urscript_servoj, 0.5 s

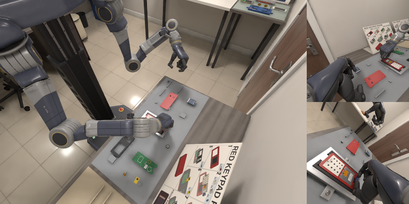R joints 18 42 -57 69 65 -65 -66, 522 19 24, 18 7 -98, -1 100 7, 4, tips 18 33 107, 18 59 108, 7 45 63, -10 43 55, -22 42 51. L joints 21 17 31 105 52 -110 -32, 410 296 137, 8 -53 -85, -96 19 -20, 27, tips 16 -18 107, 16 -76 107, 6 -43 74, -10 -41 66, -21 -40 60. Torso joints 615. Base. Camera 685 -276 736, -34 45 -82, 81 58 -2
servoj([0.3131, 0.7347, -0.9944, 1.2099, 1.1423, -1.1350, -1.1466]) # right
rq_move(243) # right
set_thumb([0.018, 0.033, 0.107]) # right
set_index([0.018, 0.059, 0.108]) # right
set_middle([0.007, 0.045, 0.063]) # right
set_ring([-0.010, 0.043, 0.055]) # right
set_little([-0.022, 0.042, 0.051]) # right
servoj([0.3706, 0.2923, 0.5456, 1.8328, 0.9095, -1.9222, -0.5542]) # left
rq_move(184) # left
set_thumb([0.016, -0.018, 0.107]) # left
set_index([0.016, -0.076, 0.107]) # left
set_middle([0.006, -0.043, 0.074]) # left
set_ring([-0.010, -0.041, 0.066]) # left
set_little([-0.021, -0.040, 0.060]) # left
set_torso([0.615])
set_base([0.000, 0.000, 0.0000])

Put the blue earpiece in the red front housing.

servoj([0.2872, 0.7549, -0.9801, 1.1578, 1.1674, -1.1576, -1.1239]) # right
rq_move(255) # right
set_thumb([0.019, 0.043, 0.102]) # right
set_index([0.020, 0.049, 0.103]) # right
set_middle([0.007, 0.045, 0.062]) # right
set_ring([-0.011, 0.044, 0.055]) # right
set_little([-0.022, 0.041, 0.052]) # right
rq_move(182) # left
set_little([-0.021, -0.040, 0.059]) # left
